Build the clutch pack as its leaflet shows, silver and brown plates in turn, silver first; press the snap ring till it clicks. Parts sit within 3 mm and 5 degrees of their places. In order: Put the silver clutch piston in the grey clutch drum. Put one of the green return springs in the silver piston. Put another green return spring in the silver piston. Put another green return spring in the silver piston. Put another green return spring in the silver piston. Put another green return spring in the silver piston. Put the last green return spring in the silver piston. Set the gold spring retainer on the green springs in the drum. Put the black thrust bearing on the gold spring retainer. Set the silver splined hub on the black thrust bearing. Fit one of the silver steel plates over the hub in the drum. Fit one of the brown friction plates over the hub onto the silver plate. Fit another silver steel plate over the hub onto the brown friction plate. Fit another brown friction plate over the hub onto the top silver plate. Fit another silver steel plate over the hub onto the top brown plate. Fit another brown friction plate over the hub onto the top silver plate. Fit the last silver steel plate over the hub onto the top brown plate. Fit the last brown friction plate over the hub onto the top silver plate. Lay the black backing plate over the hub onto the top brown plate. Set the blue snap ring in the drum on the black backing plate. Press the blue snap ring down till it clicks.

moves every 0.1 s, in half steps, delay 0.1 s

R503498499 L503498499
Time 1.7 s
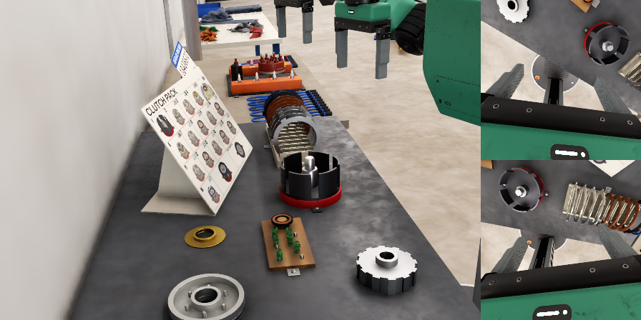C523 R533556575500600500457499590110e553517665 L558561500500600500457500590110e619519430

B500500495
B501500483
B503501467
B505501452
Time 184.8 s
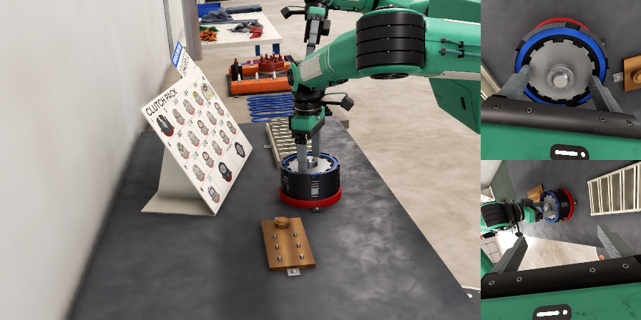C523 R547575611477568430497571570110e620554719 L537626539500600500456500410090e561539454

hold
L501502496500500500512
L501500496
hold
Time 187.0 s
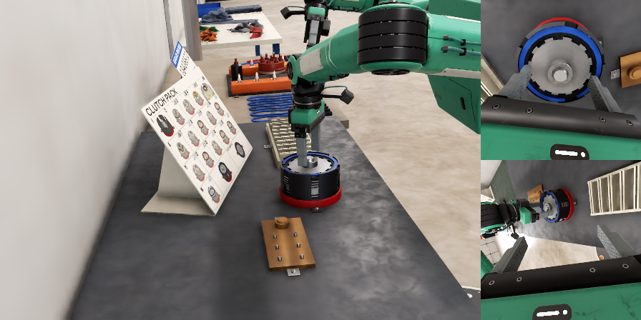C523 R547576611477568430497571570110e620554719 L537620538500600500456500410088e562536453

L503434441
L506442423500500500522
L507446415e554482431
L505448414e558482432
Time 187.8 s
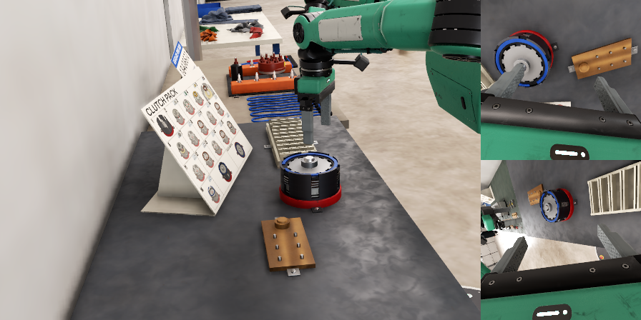C523 R547576611477568430497571570110e620554719 L539595510500600500456500410110e583528428

hold
hold
hold
hold
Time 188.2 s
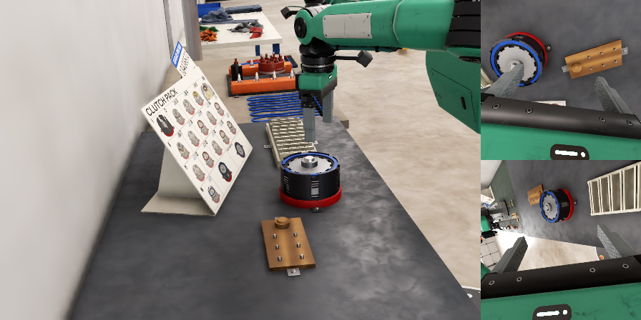C523 R547576611477568430497571570110e620554719 L539593506500600500456500410110e586529425

hold
hold
hold
L503498499
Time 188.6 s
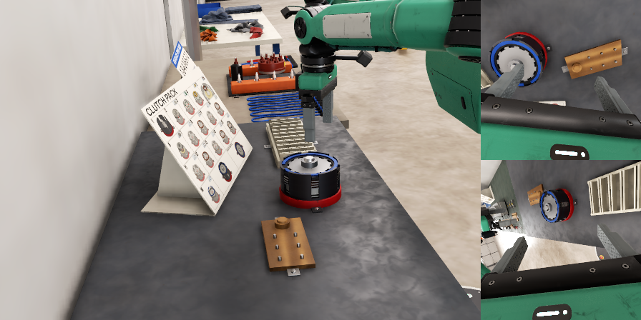C523 R547576611477568430497571570110e620554719 L539593506500600500456500410110e585529425

hold
hold
hold
hold
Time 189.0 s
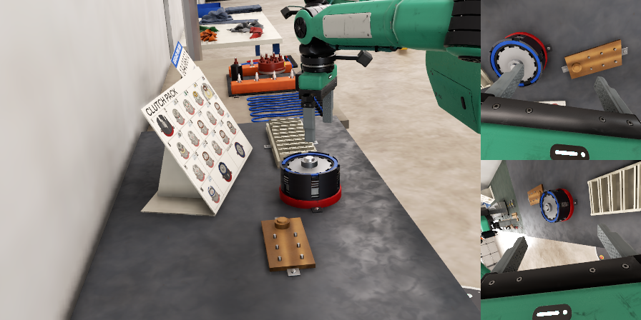C523 R547576611477568430497571570110e620554719 L539593506500600500456500410110e586529425

done
